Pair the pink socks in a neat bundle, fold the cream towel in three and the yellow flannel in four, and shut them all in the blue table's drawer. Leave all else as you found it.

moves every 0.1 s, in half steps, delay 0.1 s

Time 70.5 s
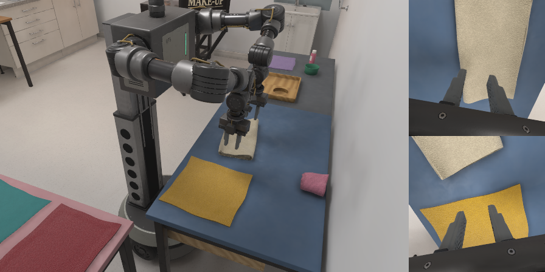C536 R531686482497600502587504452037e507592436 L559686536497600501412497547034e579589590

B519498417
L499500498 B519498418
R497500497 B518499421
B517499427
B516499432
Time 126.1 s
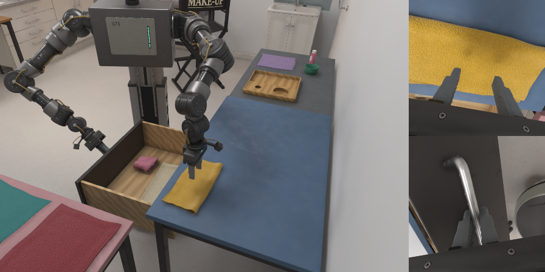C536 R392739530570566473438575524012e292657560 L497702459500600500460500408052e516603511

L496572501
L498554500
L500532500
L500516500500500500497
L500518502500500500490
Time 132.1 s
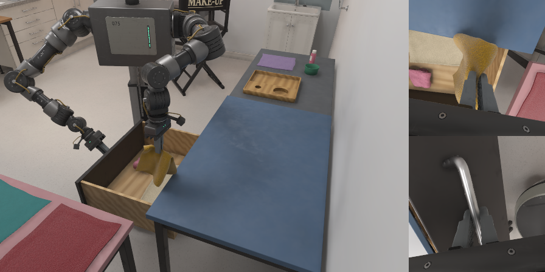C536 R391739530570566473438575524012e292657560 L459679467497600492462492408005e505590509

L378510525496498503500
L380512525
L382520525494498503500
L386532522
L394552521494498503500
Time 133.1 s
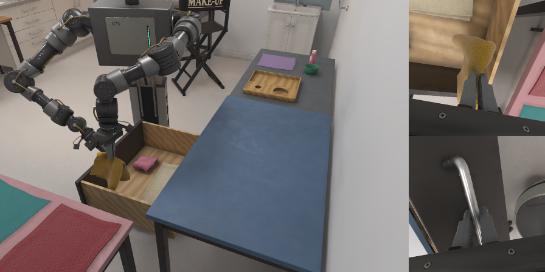C536 R391739530570567473438575524012e292657560 L411699476494599485464484408005e466607509

L488618502492500503500
L492616503490500503500
L501606518481500507500
L511590533473500510500
L522576553469500512500
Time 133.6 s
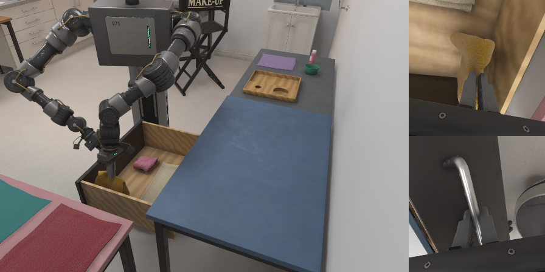C536 R391739530570567473438575524012e292657560 L408726478492597479465477409005e461625514

L527566565471500512500
L528558571479500509500e546546508
L528554569485500506500e542552514
L525548565e537554519
L525548563494500503500
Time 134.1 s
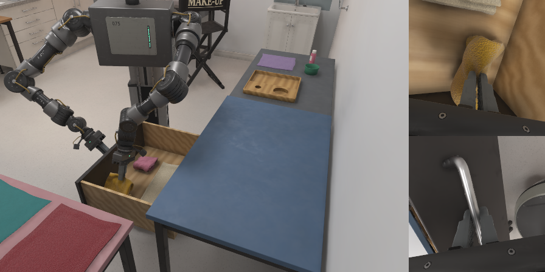C536 R391739530570566473438575524012e292657560 L413742492484590460468457416005e473638515

L523546563
L525548563e532556528
L523546563498500500500e530554528
L525544561498500500537e533554530
L519526548e523534519
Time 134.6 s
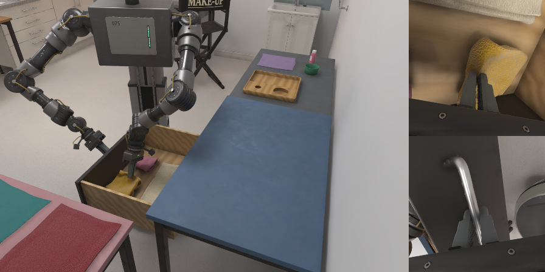C536 R391739530570566473438575524012e292657560 L419753507484589457468454417005e481651521

L515508534498500500500
L507494517
L503496510
hold
hold
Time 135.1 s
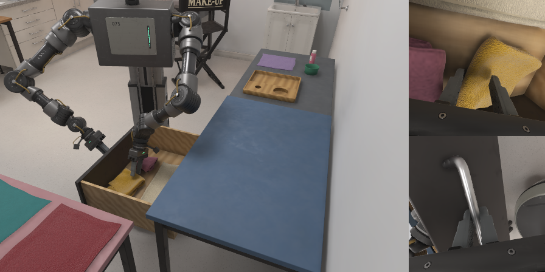C536 R391739530570566473438575524012e292657560 L422756514483588456468453418042e485655524

hold
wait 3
L498458500
L498416500e521470481
L498386498e525460476
L500384498e517462477
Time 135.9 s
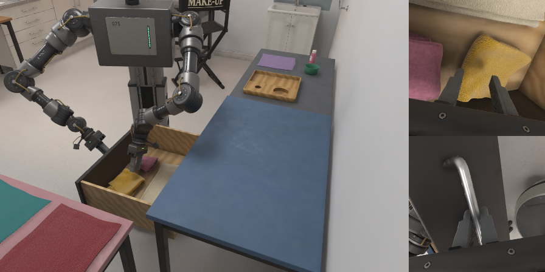C536 R391739530570566473438575524012e292657560 L422746515483588456468453418042e487653522

L504386499502500500500e507462479
L510386499504500497500e494450473
L527392502507500495500e486416458
L545398504511500494500e487378449
L568410508517500492500e505350447
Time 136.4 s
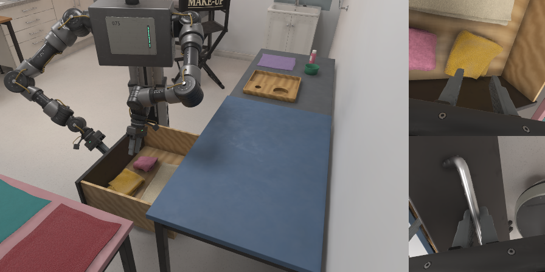C536 R391739530570566473438575524012e292657560 L425720515483590459468456416042e488641516

L584420510523498489500e526346458
L593428513527498488500e555370476
L595430513527500488500e577396491
L595432515527500488500e591414501
L595430513527500488500
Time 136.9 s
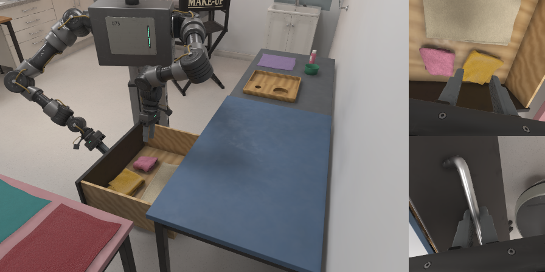C536 R391739530570566473438575524012e292657560 L444702518490596475465474410042e497611508

L595428515527500488500
L589434514527500490500
L560454510
L529478504510500497500
hold
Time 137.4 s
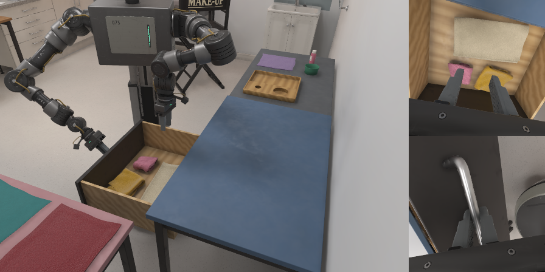C536 R391739530570566473438575524012e293656561 L463688520497600493464492407042e518595512

hold
hold
hold
hold
L500502500
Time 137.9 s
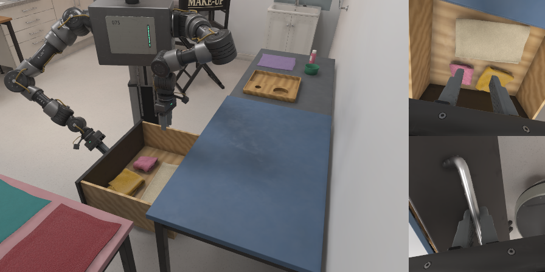C536 R391739530570566473438575524012e293656561 L463688520498600493464493407042e518594512

hold
hold
hold
R523500491 L527500494
R551500479 L553500486
R590500463 L574500481
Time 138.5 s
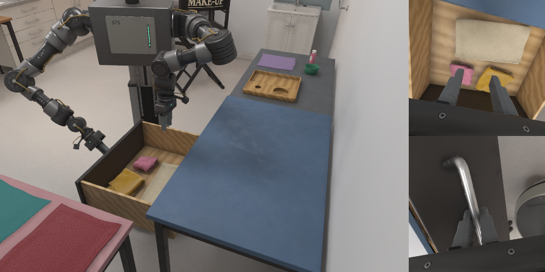C536 R392739530570567473438575524012e293656560 L464688520498600493464493407042e519594513

R613500454 L580502480
R622500450e589540443 L580502480
R620500450e595534442 L576502481e573494544
R618500453 L574500481
R617500453 L572498480
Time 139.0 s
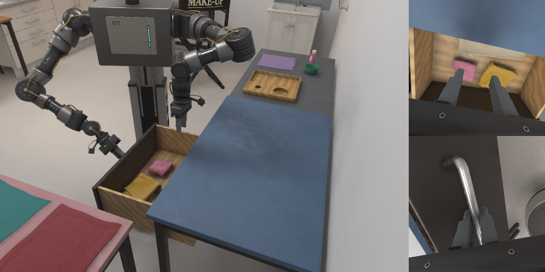C536 R414739521569567474437574524012e310664549 L481689516497600494464493407042e538595522

R617500453 L574502481
R618500451 L570502482
R618500451 L551502487
R618500451
R617500453
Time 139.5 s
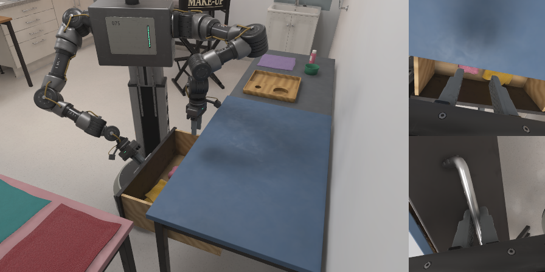C536 R440739511570567474437574524012e334668540 L497688513498600494464493407042e552594533

R615500453e622496477
R615500453
R613500454
R593500460
R570500470
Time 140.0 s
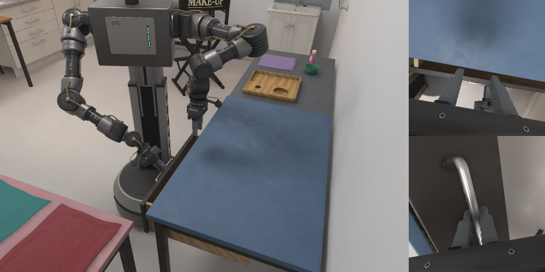C536 R466739501570567474438574524012e362667535 L497688513498600493464493407042e552594533

R548500479
R538500482
R527500488
hold
hold
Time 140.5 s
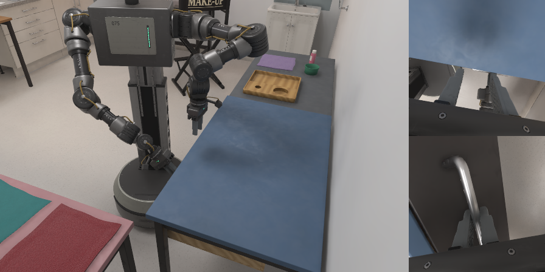C536 R477739497569567474437574524012e376665536 L497688513498600493464493407042e552594533

hold
hold
hold
L506502497
hold
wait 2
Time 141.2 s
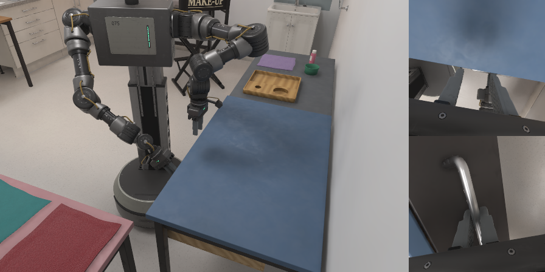C536 R477739497569567474437574524012e376665536 L498688512498600493464493407042e552594533

R509498495500502498510
R505498495500502498520
R502498498
R491498505500500500500
R475476510 L500500500
R454458519
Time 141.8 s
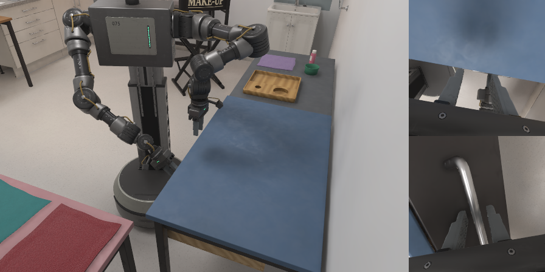C536 R477739496570567473438574524032e375666536 L498689512498600494464493407042e552594534

R439446523
R441448525
R462464516
R485484506
hold
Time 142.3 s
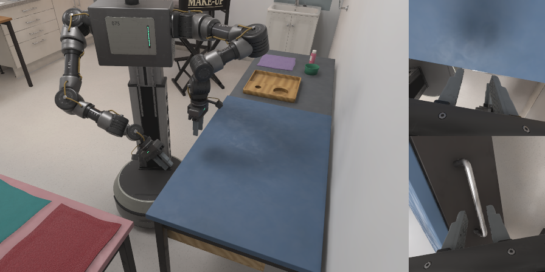C536 R466729501569567473438574524032e358664532 L498688512498600493464493407042e552594534

hold
hold
hold
hold
hold
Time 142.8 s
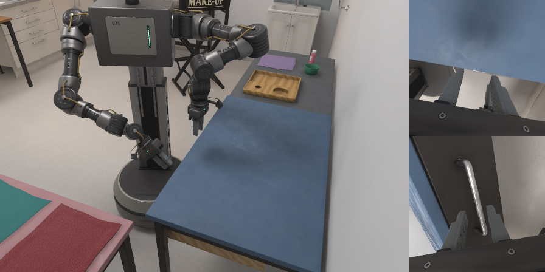C536 R466728501569567473438574524032e357664532 L498689512498600494464493407042e552594533

hold
hold
hold
hold
hold
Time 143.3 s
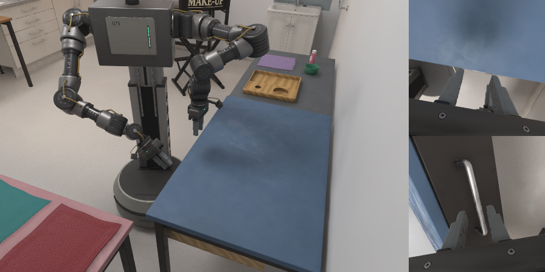C536 R466728501569567473438574524032e357664532 L498689512498600493464493407042e552594533

hold
hold
hold
hold
hold
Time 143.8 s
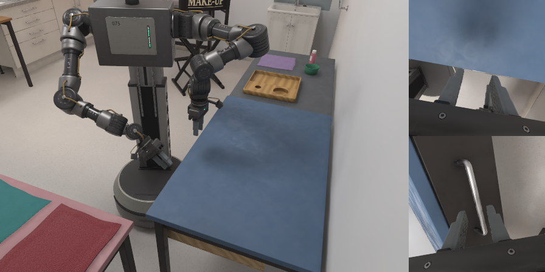C536 R466728501569567473438574524032e357664532 L498689512498600493464493407042e552594533

done
